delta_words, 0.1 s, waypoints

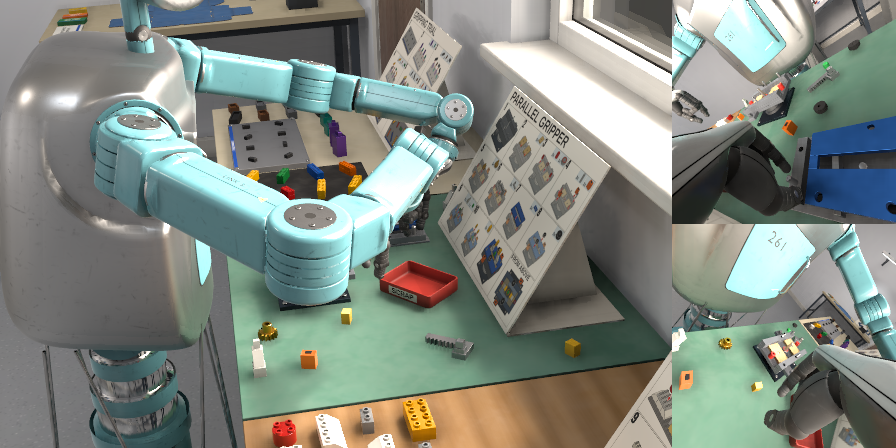R 14 639 1216, 0 100 0, -48 0 88, 11, tips 15 28 125, 15 66 125, 6 44 74. L 99 741 1555, -4 100 -5, 66 7 75, 12, tips 15 -28 125, 15 -65 125, 6 -44 74. Base. Camera 773, -3 42 91, 100 6 0

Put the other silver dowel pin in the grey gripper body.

R right 0 tipaway 0 open 1t500500500i500500500m500500499 L right 1 up 1 tipaway 0 close 9t501493500i501507500m500500499 B499500500
